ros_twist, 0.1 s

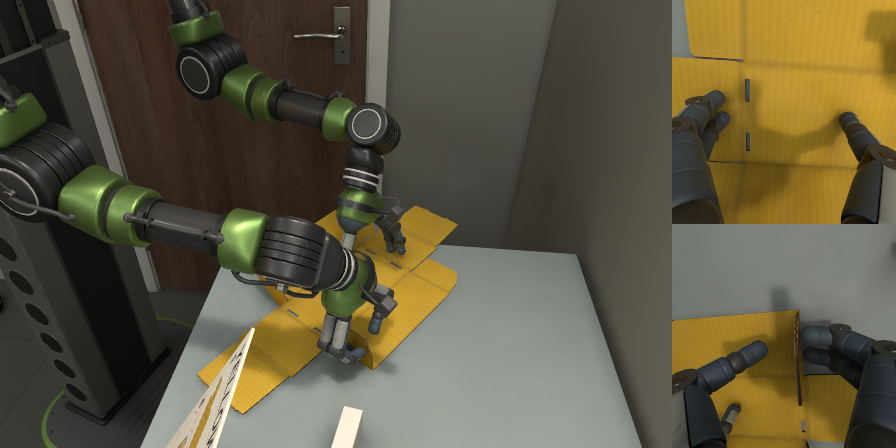R 623 -81 847, 22 3 -97, -28 -96 -9, 31, tips 0 -24 130, 12 23 130, -12 25 132. L 564 93 840, 25 -5 -97, -30 -95 -3, 114, tips 0 66 146, 12 -65 147, -12 -63 147. Base. Camera 818 -578 1476, -35 72 -61, 90 43 -1

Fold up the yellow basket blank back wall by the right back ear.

right_twist: {linear: {x: 0.000, y: -0.023, z: -0.007}, angular: {x: 0.00, y: 0.00, z: 0.00}}
right_gripper: {position: 0.030}
right_thumb: {thumb_x: 0.000, thumb_y: 0.000, thumb_z: 0.000}
right_index: {index_x: 0.000, index_y: 0.000, index_z: 0.000}
right_middle: {middle_x: 0.000, middle_y: 0.000, middle_z: 0.000}
left_twist: {linear: {x: 0.000, y: 0.000, z: 0.000}, angular: {x: 0.00, y: 0.00, z: 0.00}}
left_gripper: {position: 0.098}
left_thumb: {thumb_x: 0.000, thumb_y: 0.000, thumb_z: 0.000}
left_index: {index_x: 0.000, index_y: 0.000, index_z: 0.000}
left_middle: {middle_x: 0.000, middle_y: 0.000, middle_z: 0.000}
cmd_vel: {linear: {x: 0.000, y: 0.000}, angular: {z: 0.00}}
